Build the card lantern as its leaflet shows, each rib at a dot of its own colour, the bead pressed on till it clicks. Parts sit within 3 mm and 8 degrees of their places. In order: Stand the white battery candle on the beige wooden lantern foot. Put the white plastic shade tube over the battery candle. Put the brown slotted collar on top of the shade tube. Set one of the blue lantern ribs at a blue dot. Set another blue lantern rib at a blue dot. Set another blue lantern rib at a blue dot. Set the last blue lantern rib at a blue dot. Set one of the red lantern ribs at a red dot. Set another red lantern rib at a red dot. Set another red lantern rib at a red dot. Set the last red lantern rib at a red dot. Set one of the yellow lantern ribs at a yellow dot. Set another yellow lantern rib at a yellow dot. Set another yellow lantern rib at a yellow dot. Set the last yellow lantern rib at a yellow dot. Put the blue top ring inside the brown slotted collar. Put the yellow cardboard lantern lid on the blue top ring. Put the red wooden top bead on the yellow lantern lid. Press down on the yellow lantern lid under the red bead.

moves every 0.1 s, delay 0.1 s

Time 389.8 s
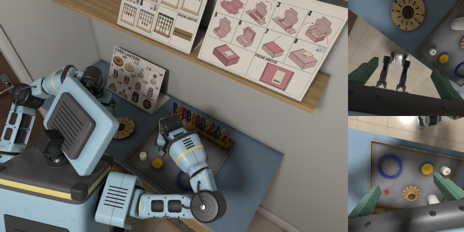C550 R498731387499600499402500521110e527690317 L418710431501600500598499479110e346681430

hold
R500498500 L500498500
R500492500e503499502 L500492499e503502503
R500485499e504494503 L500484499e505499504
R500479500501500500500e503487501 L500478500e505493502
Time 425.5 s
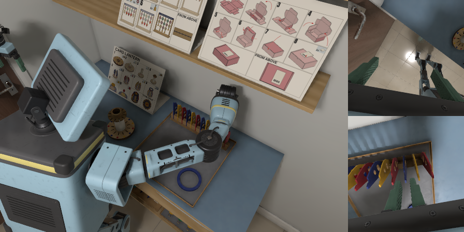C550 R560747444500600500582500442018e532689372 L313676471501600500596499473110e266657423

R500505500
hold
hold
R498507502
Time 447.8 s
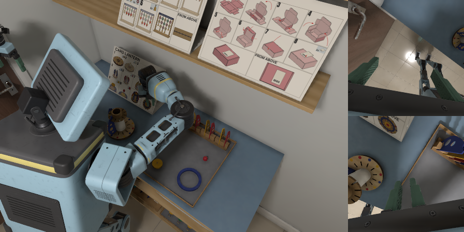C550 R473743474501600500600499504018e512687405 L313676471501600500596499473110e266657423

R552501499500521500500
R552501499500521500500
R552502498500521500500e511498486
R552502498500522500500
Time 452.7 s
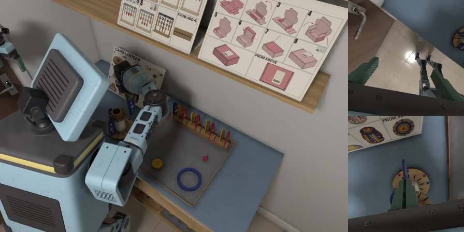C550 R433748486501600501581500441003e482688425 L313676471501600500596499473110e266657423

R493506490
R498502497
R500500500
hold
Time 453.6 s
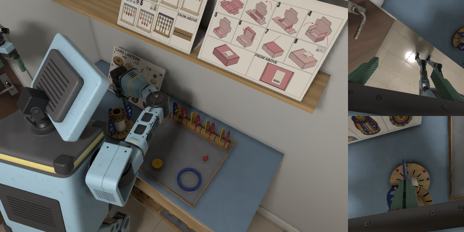C550 R431750482501600501581500441003e483689424 L313676471501600500596499473110e266657423

R495500493
R494500492
R496500494
R498500498499500500500
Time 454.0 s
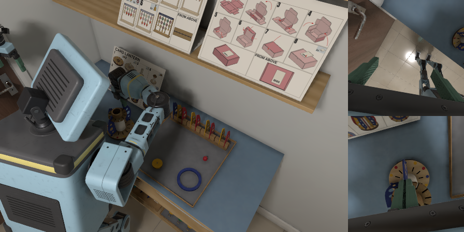C550 R430750479501600501581500441003e484689424 L313676471501600500596499473110e266657423

hold
hold
R497500498
R494500495
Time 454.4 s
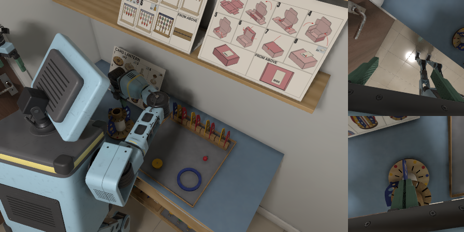C550 R429750479501600500581499441003e483689424 L313676471501600500596499473110e266657423

R495501496
R498502498
R499506499
R500509500
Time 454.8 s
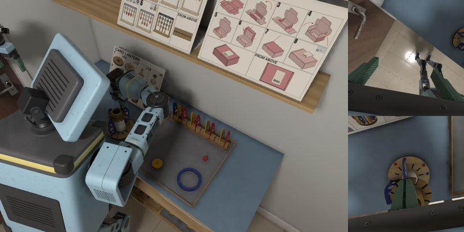C550 R427751478501600500581499442003e483690424 L313676471501600500596499473110e266657423

R500509500
R500508500
R500505500
hold
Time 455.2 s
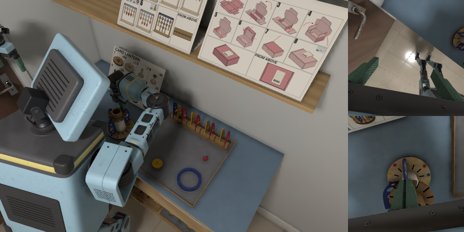C550 R427754478501600500581499442003e483692424 L313676471501600500596499473110e266657423

hold
R501502500500500500510
hold
hold
hold
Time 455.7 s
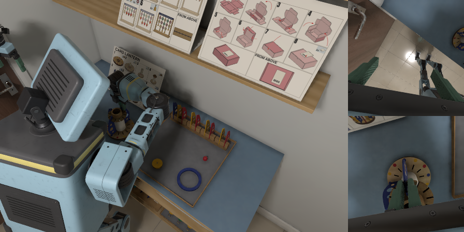C550 R428755477501600500581499442013e483692424 L313676471501600500596499473110e266657423

hold
hold
R500490500
R501479500500500500505
R509471501
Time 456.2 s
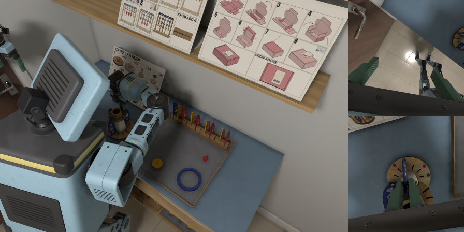C550 R428752478501600500581499442013e484690424 L313676471501600500596499473110e266657423

R520470502
R535480505
R546494506
R551502506500500500500
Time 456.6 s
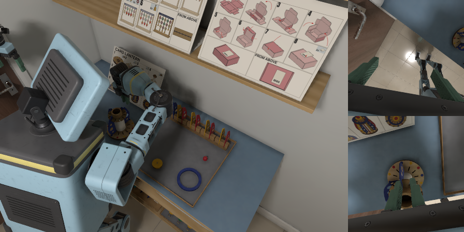C550 R439742479501600500581499441018e491686421 L313676471501600500596499473110e266657423

R552503506
R551502506
R550502506
R550502506
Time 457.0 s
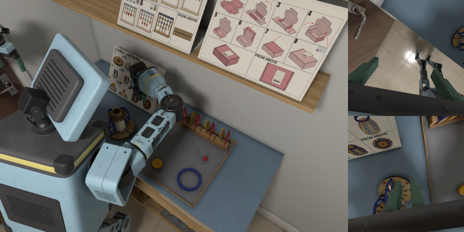C550 R461743482501600500581499442018e501687415 L313676471501600500596499473110e266657423

R551502506
R551501507501500501500
R550502507
R549503506
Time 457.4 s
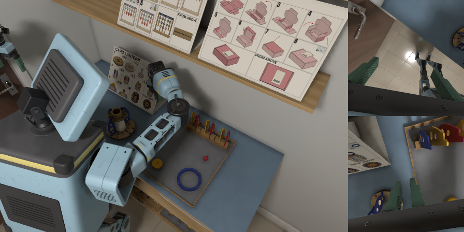C550 R483743485500600500581500442018e506688410 L313676471501600500596499473110e266657423

R545504505
R532509504499500499500
R517514502499500498500
R506510501
